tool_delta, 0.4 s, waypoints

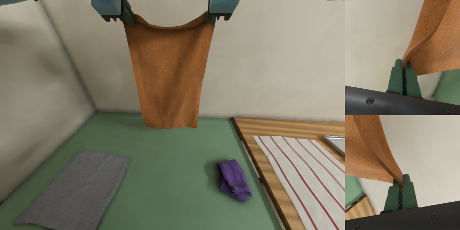R 104 -18 412, 6 50 86, 5 -86 50, 3. L -122 -17 433, 8 50 86, -5 87 -50, 3. Base. Head 0 38. Camera 1323, 0 62 79, 100 0 0

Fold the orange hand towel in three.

R500494501502500500497 L500506501498500500497
